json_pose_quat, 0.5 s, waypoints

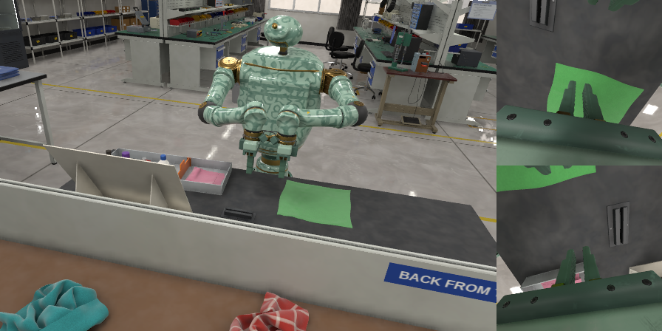R 557 -38 929, 8 0 -100, 100 1 8, 14. L 557 81 931, 7 0 -100, -100 -2 -7, 14. Base. Camera 1708 131 1531, -88 -14 -45, -19 98 7
{"right": {"position": [0.557, -0.038, 0.929], "rotation": [0.029, 0.703, 0.710, 0.025], "gripper": 0.014}, "left": {"position": [0.557, 0.081, 0.931], "rotation": [0.025, -0.712, 0.701, -0.026], "gripper": 0.014}, "base": [0.000, 0.000, 0.000]}

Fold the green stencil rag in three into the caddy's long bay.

{"right": {"rotation": [0.030, 0.703, 0.710, 0.026]}, "base": [0.023, 0.142, -0.020]}
